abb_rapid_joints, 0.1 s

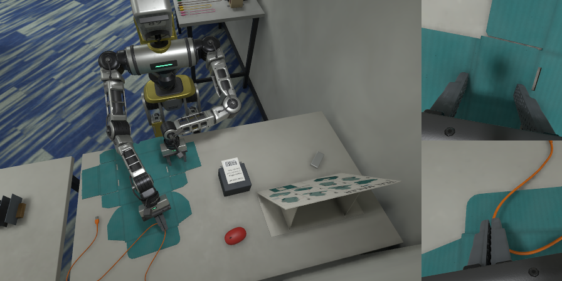R joints 57 7 -35 47 27 -55 9, 718 -128 40, 66 15 -74, 22 -98 -1, 2. L joints 69 9 -85 92 58 -91 84, 426 -30 16, 18 1 -98, 6 -100 0, 62. Torso joints 422. Base. Camera 943 12 979, -52 12 -84, 24 97 0
T_ROB_R: MoveAbsJ [57.2,7.1,-35.3,47.3,27.3,-54.6,9.0], vmax, fine, tool0;
T_ROB_R: g_MoveTo 2.2;
T_ROB_L: MoveAbsJ [68.6,8.9,-85.1,91.6,58.4,-90.9,84.3], vmax, fine, tool0;
T_ROB_L: g_MoveTo 62.0;
Set_torso [421.7];
Set_base [0.0,0.0,0.0];

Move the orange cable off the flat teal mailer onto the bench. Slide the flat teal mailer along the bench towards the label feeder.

T_ROB_R: MoveAbsJ [58.7,10.3,-33.8,54.6,28.4,-62.0,9.7], vmax, fine, tool0;
T_ROB_R: g_MoveTo 0.3;
T_ROB_L: MoveAbsJ [67.5,9.0,-86.0,90.5,57.7,-89.3,83.8], vmax, fine, tool0;
Set_torso [420.6];
Set_base [-0.2,0.0,0.0];
